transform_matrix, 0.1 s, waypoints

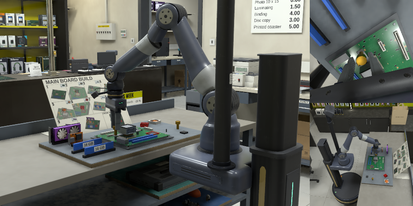R 495 138 92, 0 0 -100, 96 -27 0, 33. Base. Camera -766 1138 469, 71 -69 -17, -70 -72 0
matrix: 0.270 0.963 0.002 0.495 0.963 -0.270 0.004 0.138 0.005 0.000 -1.000 0.092; gripper: 0.033
base: 0.000 0.000 0.000

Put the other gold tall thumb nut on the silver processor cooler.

matrix: 0.258 0.966 0.003 0.495 0.966 -0.258 0.005 0.137 0.006 0.002 -1.000 0.122
